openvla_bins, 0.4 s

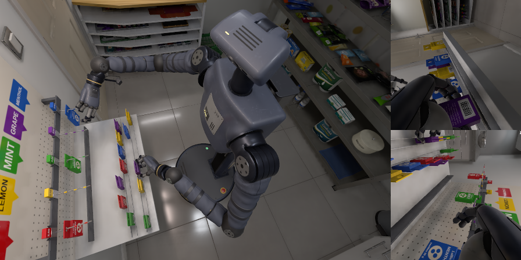R -503 -82 796, -75 52 40, 37 84 -40, 75, tips 15 2 124, 24 92 125, 7 92 125, -10 41 63, -21 39 58. L -284 197 885, -86 42 29, 27 85 -45, 47, tips 15 -15 124, 24 -77 125, 6 -77 125, -10 -40 62, -21 -40 56. Base. Camera 948, 9 -47 -88

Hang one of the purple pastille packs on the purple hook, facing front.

175 140 129 138 89 90 200 128 128 128 128 128 128 128 128 128 128 128 130 128 128 128 144 69 94 84 151 135 88 128 128 128 128 128 128 128 128 128 128 127 125 127 128 126 128 128 128
